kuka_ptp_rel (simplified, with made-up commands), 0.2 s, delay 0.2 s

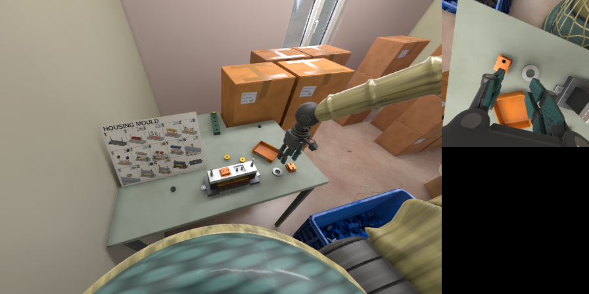R joints 166 48 -8 132 111 46 30, 497 -426 91, 0 1 -100, -11 99 1, 51. Torso joints 573. Base. Head -13 46. Camera 128 -20 623, 68 -16 -72, -23 -97 0

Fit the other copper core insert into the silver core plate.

PTP_REL {A1 0.12, A2 0.35, A3 -1.95, A4 -0.29, A5 -0.79, A6 -0.99, A7 0.91}
